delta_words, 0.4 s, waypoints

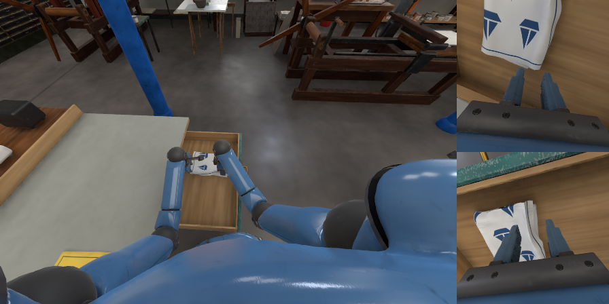R -27 761 410, 1 100 6, -9 7 -99, 44. L -218 753 420, 0 96 28, 1 28 -96, 31. Base. Head -11 55. Camera 1542, 0 82 57, 100 0 0

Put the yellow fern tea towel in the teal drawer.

R left 5 up 42 near 23 tipaway 10 ccw 1 tipright 1 L left 4 up 37 near 26 tipaway 5 cw 1 open 3 B500500500
